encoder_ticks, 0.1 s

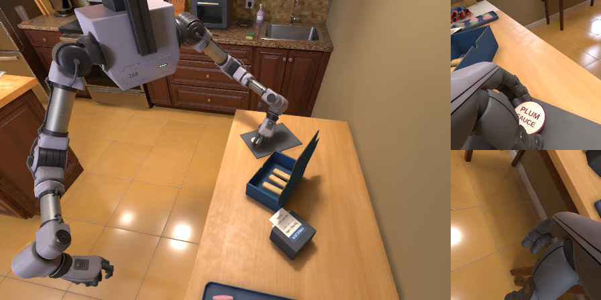R joints 11 38 74 61 -80 -85, 438 -501 12, 3 -22 -97, 32 92 -20, 70, tips 15 4 124, 24 89 125, 5 89 125, -11 40 66, -27 38 59. L joints -9 45 96 86 -78 -52, 331 382 31, -29 -19 -94, -56 83 0, 47, tips 15 -15 124, 23 -77 125, 5 -77 125, -11 -40 66, -27 -38 59. Torso joints 620. Base. Camera 910 -321 858, -54 46 -71, 65 76 0
2176,2478,2894,2747,1133,1080,70,15,4,124,24,89,125,5,89,125,-11,40,66,-27,38,59,1948,2561,3138,3022,1164,1460,47,15,-15,124,23,-77,125,5,-77,125,-11,-40,66,-27,-38,59,620,0,0,2048

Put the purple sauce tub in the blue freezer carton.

2176,2478,2894,2747,1133,1080,70,15,4,124,24,89,125,5,89,125,-11,40,66,-27,38,58,1948,2561,3139,3022,1164,1460,46,15,-16,124,23,-77,125,5,-74,125,-11,-40,66,-27,-38,60,620,0,0,2048
